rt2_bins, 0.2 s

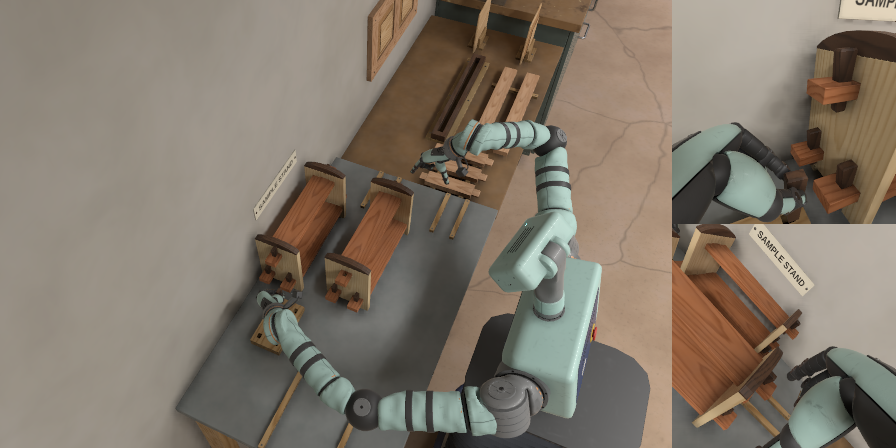R 476 -307 1092, 0 0 -100, 100 0 0, 60, tips 12 -10 103, 13 89 104, 5 36 62. L 749 109 907, -1 -71 -71, -100 1 1, 0, tips 13 -29 105, 14 -48 106, 5 -37 57. Base. Camera 204 806 2363, 27 -54 -80, -91 -42 -3

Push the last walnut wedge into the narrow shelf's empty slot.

0 128 128 128 128 128 128 65 128 128 128 128 128 128 128 128 128 110 126 153 128 131 125 255 128 128 128 128 128 128 128 128 128 128 128 128
